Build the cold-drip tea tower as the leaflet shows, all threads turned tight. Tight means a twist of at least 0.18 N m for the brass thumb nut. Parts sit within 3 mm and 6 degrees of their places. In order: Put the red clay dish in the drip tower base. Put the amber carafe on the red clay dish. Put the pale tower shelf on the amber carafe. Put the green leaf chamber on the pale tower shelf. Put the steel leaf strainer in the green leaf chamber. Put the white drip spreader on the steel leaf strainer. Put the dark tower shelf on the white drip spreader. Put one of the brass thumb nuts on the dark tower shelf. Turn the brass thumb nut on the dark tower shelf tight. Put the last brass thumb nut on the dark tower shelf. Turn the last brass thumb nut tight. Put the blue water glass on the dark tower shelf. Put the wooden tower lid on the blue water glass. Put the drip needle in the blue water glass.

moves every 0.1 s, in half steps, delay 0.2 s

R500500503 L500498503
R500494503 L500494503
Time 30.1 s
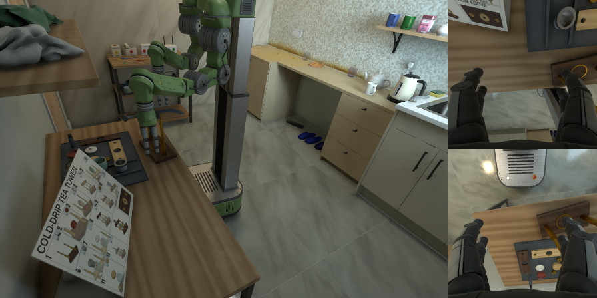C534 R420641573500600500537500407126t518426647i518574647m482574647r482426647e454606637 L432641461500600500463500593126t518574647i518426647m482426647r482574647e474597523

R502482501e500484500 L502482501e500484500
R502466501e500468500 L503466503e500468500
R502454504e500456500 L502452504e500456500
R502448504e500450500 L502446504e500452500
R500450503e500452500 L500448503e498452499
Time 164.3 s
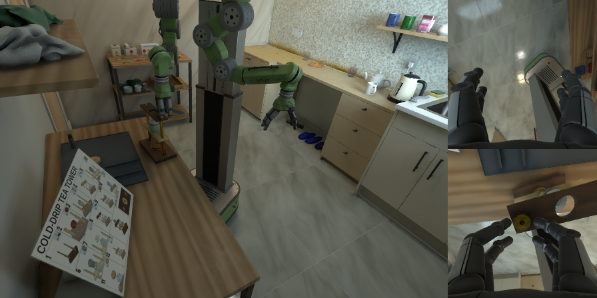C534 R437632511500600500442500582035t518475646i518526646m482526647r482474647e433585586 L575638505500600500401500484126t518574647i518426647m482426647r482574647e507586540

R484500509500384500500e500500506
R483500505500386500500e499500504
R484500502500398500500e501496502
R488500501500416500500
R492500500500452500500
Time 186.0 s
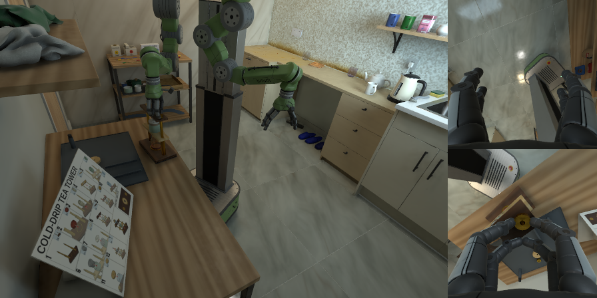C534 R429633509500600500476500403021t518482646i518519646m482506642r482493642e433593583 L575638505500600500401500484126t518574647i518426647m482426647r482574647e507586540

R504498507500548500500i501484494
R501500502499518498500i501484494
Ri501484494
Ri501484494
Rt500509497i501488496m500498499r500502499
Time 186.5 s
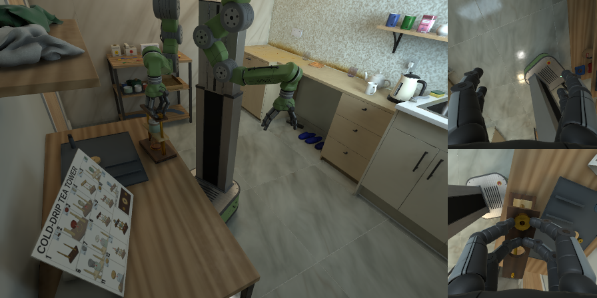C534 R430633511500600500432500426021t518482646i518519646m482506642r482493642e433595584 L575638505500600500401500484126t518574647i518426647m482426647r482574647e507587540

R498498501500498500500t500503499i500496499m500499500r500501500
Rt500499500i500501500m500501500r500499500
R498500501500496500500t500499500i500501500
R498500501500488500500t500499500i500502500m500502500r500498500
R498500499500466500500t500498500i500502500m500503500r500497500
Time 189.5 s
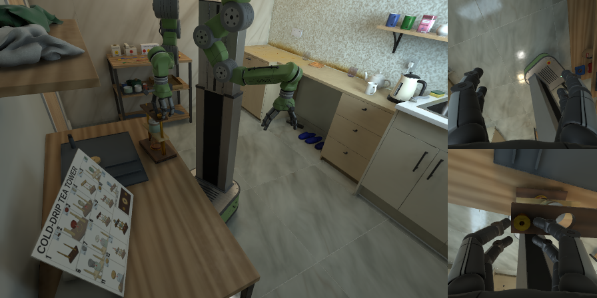C534 R436633512500600500418500557036t518474646i518526646m482526647r482474647e433586588 L575638505500600500401500484126t518574647i518426647m482426647r482574647e507587540

R485498504502402499500e499496504
R488500503502420499500e500500500
R492500502500452500500
R496500501
hold
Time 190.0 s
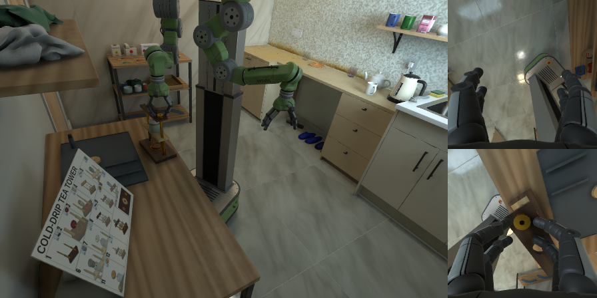C534 R433633513500600500402500482036t518474646i518526646m482526647r482474647e433585589 L575638505500600500401500484126t518574647i518426647m482426647r482574647e507587540

hold
R500500500t500505500i500495500m500494500r500505500
R502500499t500510500i500489500m500488500r500511500
R502500501500502500500t500511500i500489500r500511500
R501500502t500503499i500495498m500494498r500506498
R501500502500504500500t500506497i500489495m500492496r500508496
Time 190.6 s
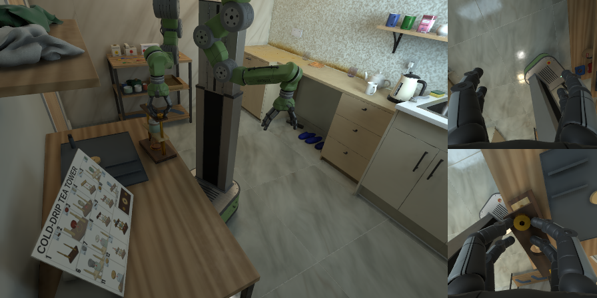C534 R433633513500600500402500482024t518481647i518520647m482517647r482482647e433585588 L575638505500600500401500484126t518574647i518426647m482426647r482574647e507587540

R501500502500510500500t500510495i500483493m500488494r500512494
R504500501500534500500i500484494
R509498502500562500500t500511496i500483494m500492497r500508497
R515498500498590501500r500504499
R515500496498610501500
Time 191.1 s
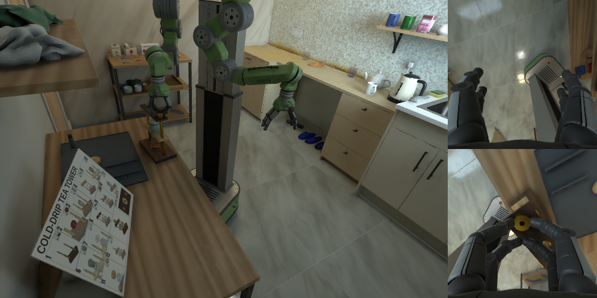C534 R434633513500600500400500507021t518481646i518519646m482506642r482493642e433587588 L575638505500600500401500484126t518574647i518426647m482426647r482574647e507587540

R514498492500618500500
R514498490499618498500
R511500487498618499500
R506498484498618501500e501508481
R503498482500620500500e500498479
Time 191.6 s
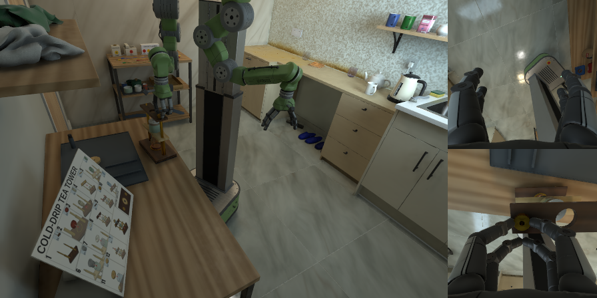C534 R438633510500600500458500591021t518481646i518519646m482506642r482493642e433593584 L575638505500600500401500484126t518574647i518426647m482426647r482574647e507587540

R499500484500620500500e500500479
R495498483498620501500e499502482
R492498486498618499500e500500485
R488498489498604499500e499500490
R490500493500586500500e500500492
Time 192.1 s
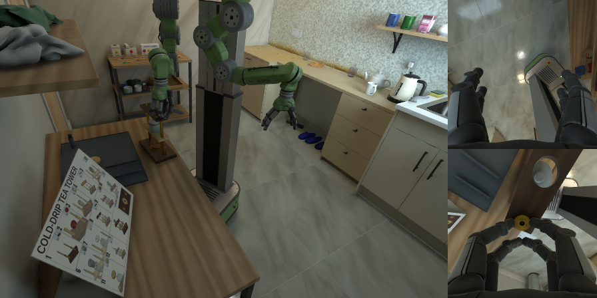C534 R437633506500600500562500578021t518481646i518519646m482506642r482493642e434593579 L575638505500600500401500484126t518574647i518426647m482426647r482574647e507587540

R493498498500552500500e500498494
R498498501
hold
hold
R501498502500502500500t500514495i500480493m500492497r500508497
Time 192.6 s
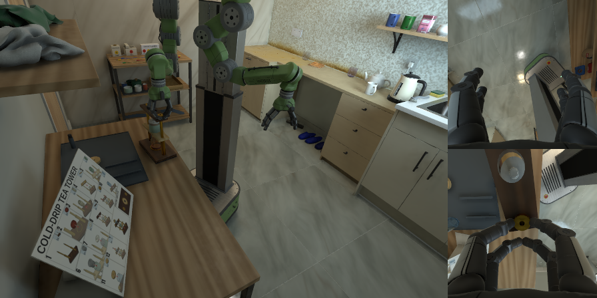C534 R436633504500600500588500547021t518481646i518519646m482506642r482493642e433593578 L575638505500600500401500484126t518574647i518426647m482426647r482574647e507587540

R498498501500516500500t500523490i500468485m500481490r500519490
R496500499500530500500t501527487i500463480m500476485r500524486e499498496
R494500500500538500500t501528487m500476485
R494498500500540500500t500526487m500477486
R494498500500538500500t500525488i500465482m500478487r500521488
R494498502498538501500t500524489i500466483m500480488r500520489e500496500 Le500502500
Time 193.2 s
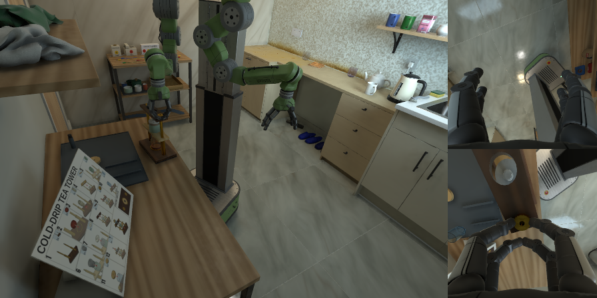C534 R435633504500600500596500526019t519483646i518518646m482505642r482495642e433594577 L575638505500600500401500484126t518574647i518426647m482426647r482574647e507587540

R494498502498540501500m500480489r500519489
R494500502500540500500t500523489i500467483m500481489
R494500502500538500500t500523490i500468484r500518490
R494498502500538500500
R495498504500538500500t501522490m500482490
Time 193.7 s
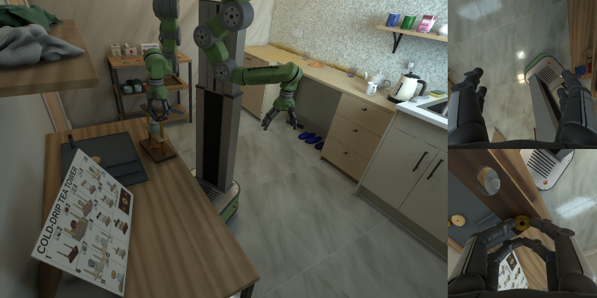C534 R433633504500600500599500490020t518482646i518518646m482505642r482495642e433594577 L575638505500600500401500484126t518574647i518426647m482426647r482574647e507587540

R495500504500538500500i500469485r500517491
R495500504500540500500m500483490
R495500504500540500500t500521491i500470486m500483491
R495500505500538500500m500484491r500516492
R495498505500538500500
